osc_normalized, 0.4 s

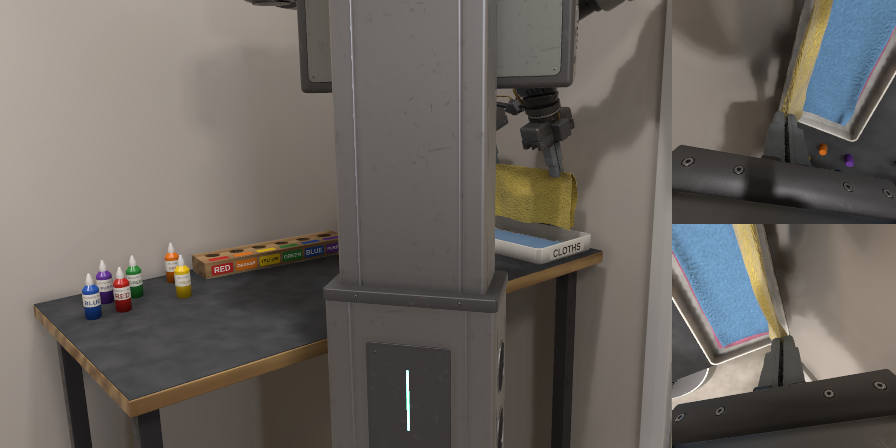R 582 -139 171, 28 -20 -94, 77 -54 34, 2. L 681 4 171, 28 -20 -94, -77 54 -34, 2. Base. Camera -963 -195 425, 92 33 -23, 32 -94 -4

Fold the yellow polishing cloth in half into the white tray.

[0.061, -0.044, -0.014, -0.019, -0.033, 0.001, 0.99, 0.060, -0.041, -0.010, -0.008, -0.024, -0.002, 1.00, 0.000, 0.000, 0.000]
